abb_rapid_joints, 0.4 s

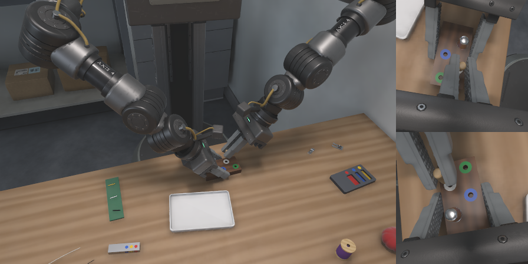R joints 85 12 -122 79 -20 19 68, 544 28 18, -9 64 -76, 99 13 -1, 50. L joints 89 27 -119 100 -24 3 78, 529 50 56, 8 -61 -79, -99 -12 0, 9. Torso joints 679. Camera 1049 -129 650, -71 13 -69, 17 98 1
T_ROB_R: MoveAbsJ [85.1,12.4,-122.0,79.1,-19.9,19.5,68.2], vmax, fine, tool0;
T_ROB_R: g_MoveTo 49.6;
T_ROB_L: MoveAbsJ [89.3,27.2,-118.8,99.6,-24.1,3.0,77.5], vmax, fine, tool0;
T_ROB_L: g_MoveTo 8.6;
Set_torso [678.7];

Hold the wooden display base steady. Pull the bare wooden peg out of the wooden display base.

T_ROB_R: MoveAbsJ [85.4,12.5,-121.9,79.7,-20.2,19.0,68.5], vmax, fine, tool0;
T_ROB_R: g_MoveTo 31.5;
T_ROB_L: MoveAbsJ [92.0,27.5,-119.1,101.2,-24.6,3.7,79.5], vmax, fine, tool0;
T_ROB_L: g_MoveTo 0.0;
Set_torso [675.6];
